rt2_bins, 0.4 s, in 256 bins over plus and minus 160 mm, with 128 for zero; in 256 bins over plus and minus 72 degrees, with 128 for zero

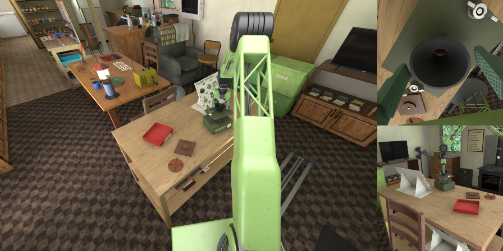R 930 -185 203, 0 0 -100, -31 -95 0, 96. Base. Head -8 43. Camera 23 183 892, 72 -10 -68, -14 -99 0

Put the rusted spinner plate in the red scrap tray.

0 103 160 149 128 128 129 128 128 128 128 128 128
